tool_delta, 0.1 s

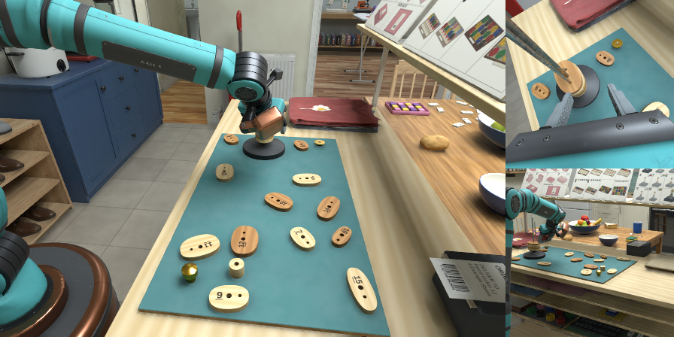R 51 341 791, 28 77 58, 90 1 -44, 64. Camera 461, 0 52 86, 100 0 0

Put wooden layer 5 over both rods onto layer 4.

R470549492475499529500
